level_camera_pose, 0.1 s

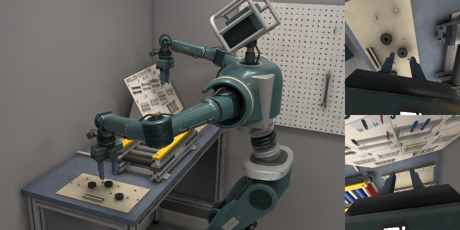R -33 566 2065, 0 100 1, 42 -1 91, 38. L -229 727 1358, 0 100 0, 79 0 61, 42. Base. Camera 1586, 0 34 94, 100 -1 0
R492641766500600501542499591038 L443682589500600500579500561042 B500500500

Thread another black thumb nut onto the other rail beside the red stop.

L443684589500600500579500561042
